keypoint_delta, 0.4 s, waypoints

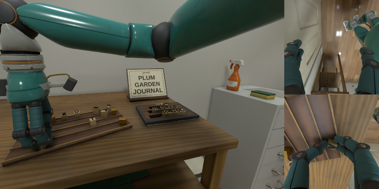R -221 166 237, 0 100 1, 35 1 -94, 15, tips 0 -17 145, 12 14 146, -12 17 146. L -301 -75 -274, -1 100 0, 96 1 27, 126, tips 0 75 145, 12 -74 147, -12 -74 147. Base. Head -46 16. Camera 200, 0 27 96, 100 0 0

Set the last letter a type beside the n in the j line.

R502491500503499486493499514t500503499i500498499m500495499 L500500500499500502501500498 B500500500
